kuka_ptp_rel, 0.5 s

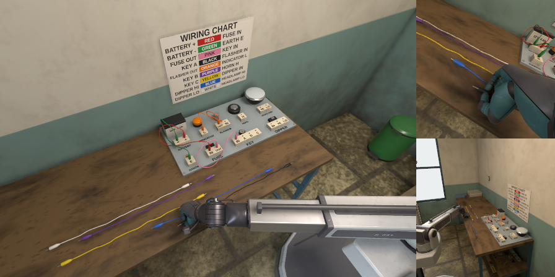R joints -64 85 183 -21 -54 69, 421 689 -1, -13 31 -94, 98 16 -8, 0, tips 18 37 103, 19 58 103, 7 33 70, -8 28 65, -17 31 56. Torso joints 546. Base. Camera 119 691 841, 61 -23 -76, -38 -92 -3

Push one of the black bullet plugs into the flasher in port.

PTP_REL {A1 3.41, A2 7.87, A3 -16.8, A4 6.87, A5 -7.42, A6 -24.53}
SET_thumb({thumb_x -1.5, thumb_y -5.5, thumb_z 2.5})
SET_index({index_x -0.9, index_y 3.7, index_z 2.3})
SET_middle({middle_x 0.0, middle_y 0.2, middle_z -1.2})
